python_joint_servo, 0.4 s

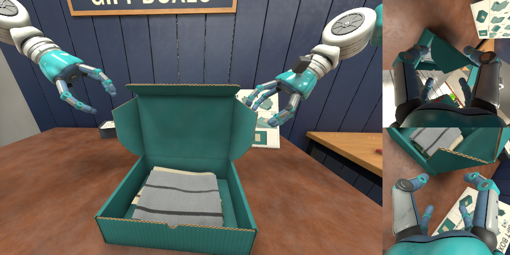R joints 81 67 -83 95 123 -50 32, 510 -197 237, 10 59 -80, 99 -4 9, 86, tips 0 -50 123, 50 0 123, 0 50 123, -49 0 123. L joints 60 66 -48 92 113 -70 -158, 514 242 273, 11 -63 -77, 97 -10 22, 85, tips 0 49 123, 50 0 123, 0 -49 123, -50 0 123. Torso joints 501. Base. Head 0 22. Camera 169 0 332, 93 0 -37, 0 -100 0
right.servo_j([1.415, 1.169, -1.457, 1.663, 2.152, -0.876, 0.562])
right.gripper.move(0.086)
right.move_thumb(0.000, -0.050, 0.123)
right.move_index(0.050, 0.000, 0.123)
right.move_middle(0.000, 0.050, 0.123)
right.move_ring(-0.049, 0.000, 0.123)
left.servo_j([1.048, 1.157, -0.839, 1.599, 1.975, -1.216, -2.754])
left.gripper.move(0.085)
left.move_thumb(0.000, 0.049, 0.123)
left.move_index(0.050, 0.000, 0.123)
left.move_middle(0.000, -0.049, 0.123)
left.move_ring(-0.050, 0.000, 0.123)
torso.move(0.501)
base.move(0.000, 0.000, 0.000)
head.move(0.001, 0.383)

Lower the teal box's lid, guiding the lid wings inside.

right.servo_j([1.386, 1.124, -1.452, 1.611, 2.179, -0.880, 0.556])
right.move_ring(-0.050, 0.000, 0.123)
left.servo_j([1.102, 1.024, -0.932, 1.376, 2.009, -1.290, -2.781])
left.gripper.move(0.086)
left.move_middle(0.000, -0.050, 0.123)
torso.move(0.498)
